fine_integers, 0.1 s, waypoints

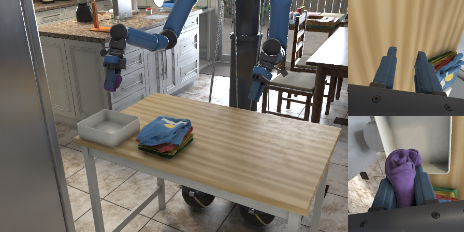R 692 -329 1000, 34 -2 -94, -94 6 -34, 26. L 451 221 940, 51 -14 -85, 82 -22 53, 30. Base. Camera 1851 601 1505, -80 -44 -41, -47 88 -3
69212,-32944,99985,-19702,21000,-3646,2558,45061,22087,94023,21131,16161,4634,3025,0,0,0

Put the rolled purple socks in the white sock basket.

69113,-32917,100074,-19696,20992,-3662,2449,44916,22114,94053,21097,16150,4667,3025,648,-484,0
